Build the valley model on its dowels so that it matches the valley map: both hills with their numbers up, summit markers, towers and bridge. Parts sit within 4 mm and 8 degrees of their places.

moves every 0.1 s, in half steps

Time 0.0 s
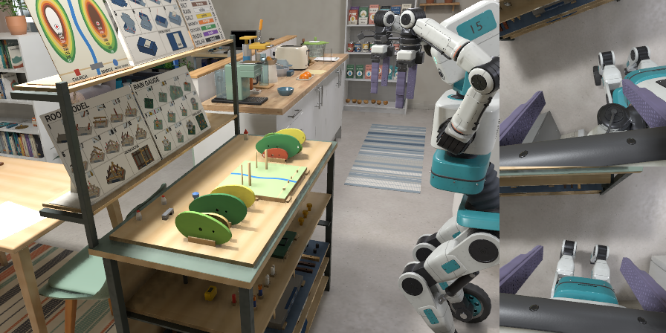C522 R627598692500600500553500585128e691559719 L627593617500600500553500585128e666562564

hold
R500494500 L500496500
R500482500e500482500 L500482500e500482500
R500468500e502464502 L500466500e500464500
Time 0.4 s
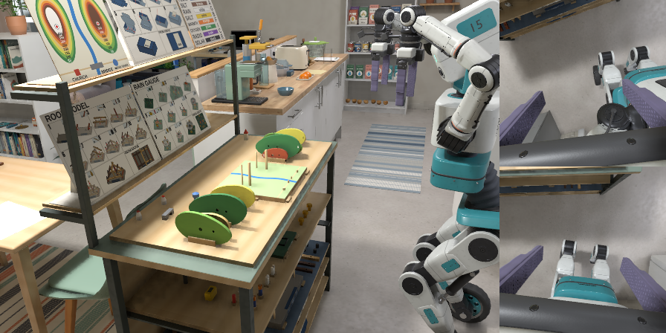C522 R627595692500600500553500585128e691558719 L627590617500600500553500585128e666560564

R500454500e498458500 L500454500e500456502
R500450500e497460495 L500450500e499456504
R500454500e499460496 L500454500e500458502
R500460500e500460500 L500460500e500460500
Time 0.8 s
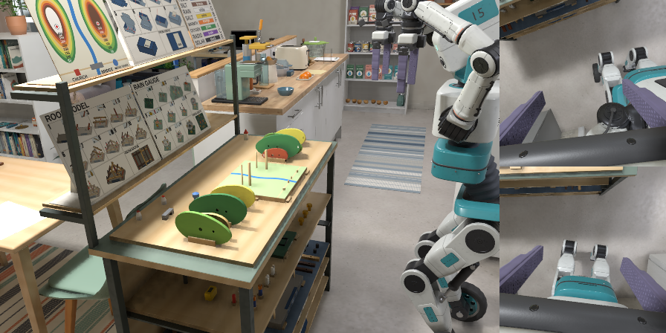C522 R627584692500600500553500585128e690549718 L627579617500600500553500585128e666550565

R500460500e500460500 L500460500e500460500
R500460500e500460500 L500460500e500460500
R500470500e503458505 L500470500e501464496
R500486500e505470507 L500486500e501476494
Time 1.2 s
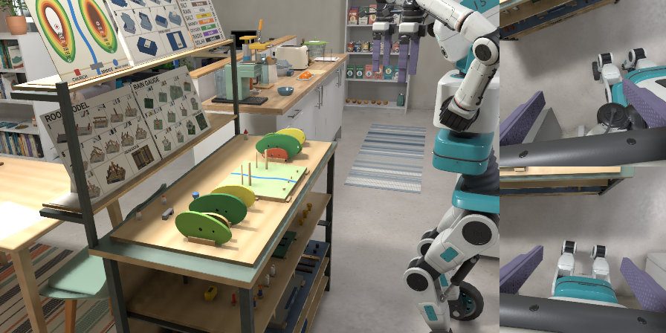C522 R627577692500600500553500585128e690540719 L627572618500600500553500585128e666541565

hold
hold
hold
hold
hold
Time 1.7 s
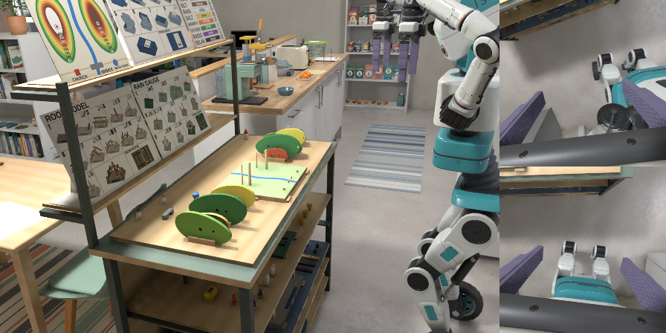C522 R627577692500600500553500585128e691538719 L627572617500600500553500585128e666540564

B500500504
B500500512
B500500521
L500500498 B500500530
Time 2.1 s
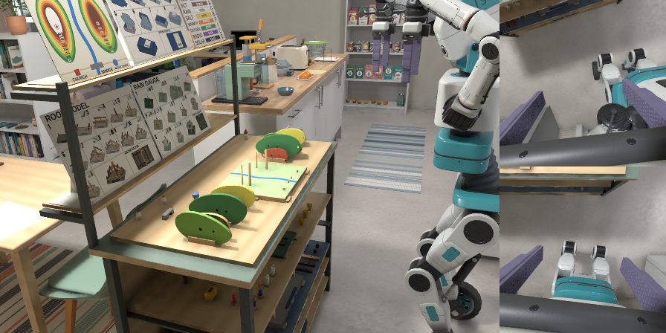C522 R625577688500600500549500587128e689538718 L629572614500600500549500587128e669540563

R500500498 B500500539
B500500548
B500500555
B500500561
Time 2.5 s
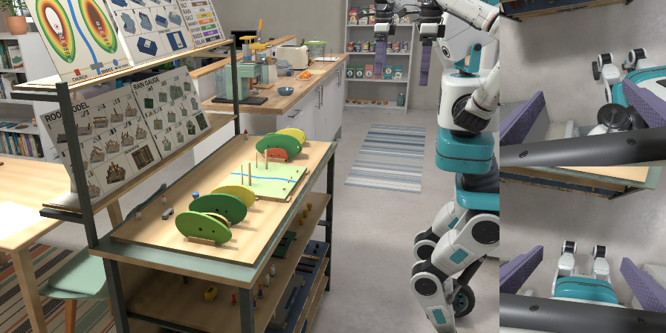C522 R621577674500600500535500594128e680538714 L636572601500600500535500594128e683540557

B500500566
L502500498 B500500571
R498500498 B500500575
B500500577
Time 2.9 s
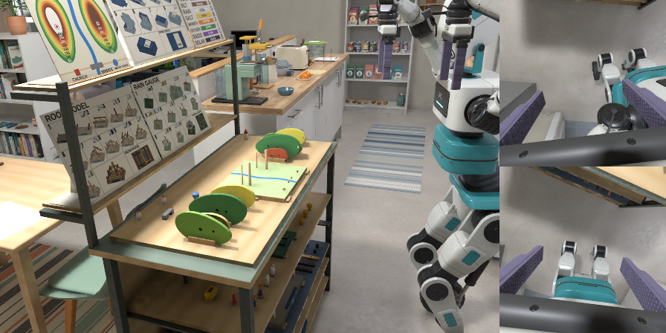C522 R619577653500600500513500599128e667538705 L651572585500600500513500599128e705541553

R500500500 B500500578
B500500578
B500500577
B500500575
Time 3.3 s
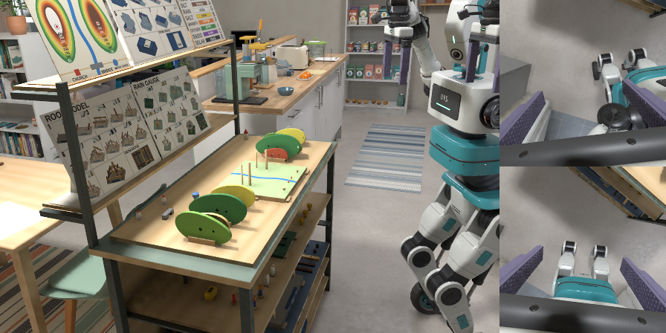C522 R622577630500600500489500599128e656539693 L670572572500600500489500599128e730541554

B500500571
B500500566
B500500561
B500500554
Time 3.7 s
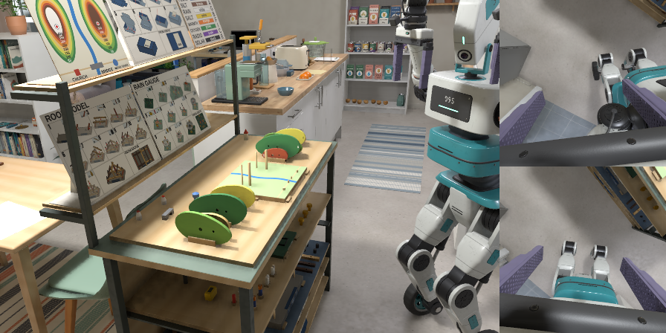C522 R629577613500600500469500595128e650539680 L687572565500600500469500595128e751541560

L498500500 B500500546
B500500538
R500500502 B500500530
B500500521
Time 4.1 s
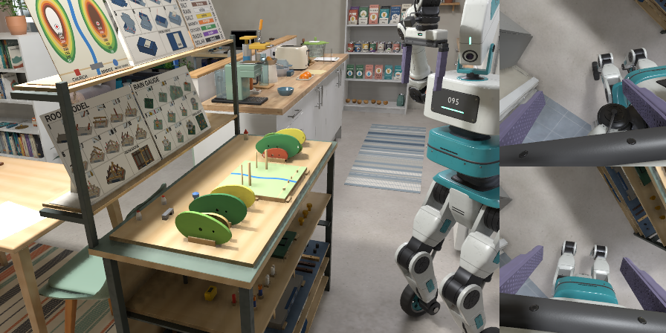C522 R634577604500600500458500591128e647538673 L697572563500600500459500591128e762541566

B500500512
R498500502 L498500502 B502500505
B510500505
B521500512
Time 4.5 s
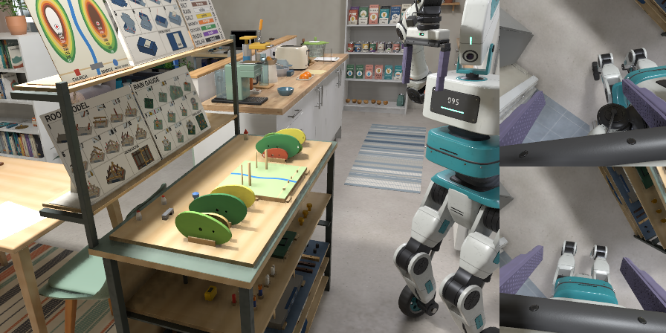C522 R633576602500600500456500590128e645538671 L697572562499600500456500590128e763540567

B532501520
R497502495 B542501526
B551501531
B557502535
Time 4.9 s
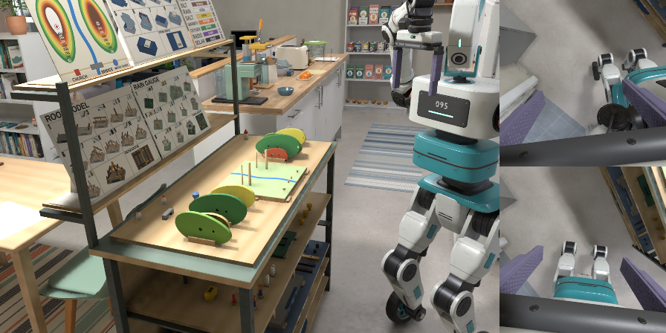C522 R620577585500600500449500586128e628538657 L687572552499600500449500586128e754540563

L498500498 B561502538
B563502540
B563502540
B561503538
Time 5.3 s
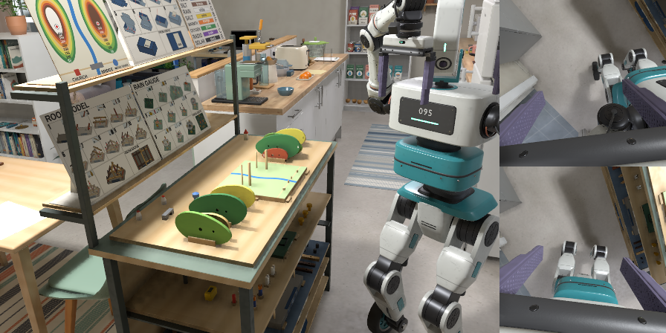C522 R604577561500600500439500579128e604538633 L675572535500600500439500579128e740541555

B557502535
B551502532
B543501527
B534501521
